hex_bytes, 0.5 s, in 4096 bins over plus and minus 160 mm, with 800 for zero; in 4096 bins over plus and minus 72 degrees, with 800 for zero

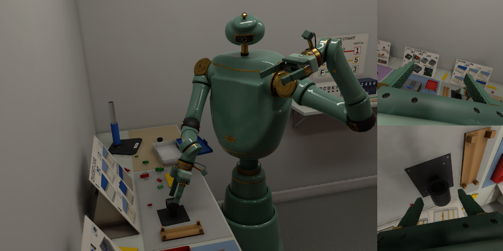R -94 771 1189, -36 88 -30, 27 -21 -94, 76. L 248 255 1030, -90 29 -33, -33 5 94, 110. Base. Camera 1658, -2 36 93, 100 5 0

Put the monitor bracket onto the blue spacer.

8047FF9C37FB80C8044EA800800800800800800000800800800
